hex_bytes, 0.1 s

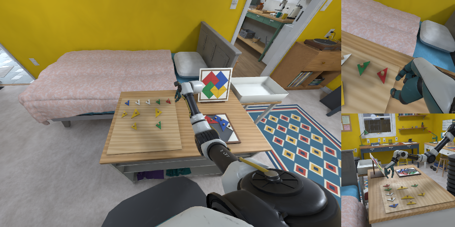R 55 564 628, -37 93 -3, -6 1 100, 12, tips 15 28 124, 15 66 126, 6 44 74, -10 40 66, -21 39 59. Base. Camera 635, 2 76 65, 100 -3 0

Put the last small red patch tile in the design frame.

8B284E84D7B48298D0E0B800800800800800800800800800800800800800800800800800800
